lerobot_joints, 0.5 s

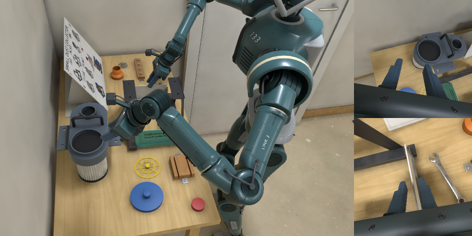R joints 83 44 -122 105 -142 42 75, 490 -180 115, 47 14 -87, 28 -96 0, 23. L joints 30 63 -11 114 -118 78 18, 517 362 375, 66 -12 -74, -18 -98 0, 40. Torso joints 492. Base. Camera 298 965 1084, 3 -70 -72, -99 -11 6
{"right_j1.pos": 82.9, "right_j2.pos": 43.8, "right_j3.pos": -122.0, "right_j4.pos": 105.3, "right_j5.pos": -142.2, "right_j6.pos": 42.3, "right_j7.pos": 75.1, "right_grip.pos": 21, "left_j1.pos": 30.3, "left_j2.pos": 62.8, "left_j3.pos": -11.3, "left_j4.pos": 113.8, "left_j5.pos": -118.0, "left_j6.pos": 78.4, "left_j7.pos": 17.7, "left_grip.pos": 36, "t1.pos": 492.0, "forward.pos": 0.0, "left.pos": 0.0, "turn_left.pos": 0.0}

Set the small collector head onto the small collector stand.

{"right_j1.pos": 96.0, "right_j2.pos": 51.0, "right_j3.pos": -122.7, "right_j4.pos": 110.7, "right_j5.pos": -128.8, "right_j6.pos": 38.9, "right_j7.pos": 58.0, "right_grip.pos": 29, "left_j1.pos": 44.6, "left_j2.pos": 43.6, "left_j3.pos": -29.7, "left_j4.pos": 106.3, "left_j5.pos": -138.8, "left_j6.pos": 89.0, "left_j7.pos": 32.7, "left_grip.pos": 36, "t1.pos": 490.3, "forward.pos": 0.0, "left.pos": 0.0, "turn_left.pos": 0.0}
